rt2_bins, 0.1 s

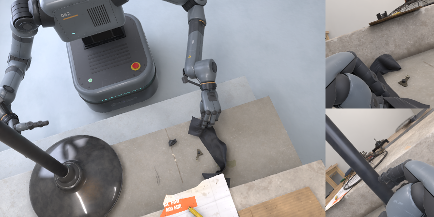R 542 -269 221, 35 92 -18, 94 -34 9, 96, tips 17 -13 122, 29 106 124, 6 107 125, -18 107 121. L 610 321 43, 47 -34 -82, -88 -11 -46, 0, tips 17 -39 124, 24 -51 125, 6 -47 124, -14 -43 56. Camera 1102 163 1302, -44 1 -90, 27 95 -12

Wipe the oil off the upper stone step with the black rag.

0 128 128 128 128 128 128 0 128 128 128 128 128 128 128 128 128 128 128 128 116 129 128 132 134 124 255 128 131 130 128 127 129 128 127 129 128 128 128
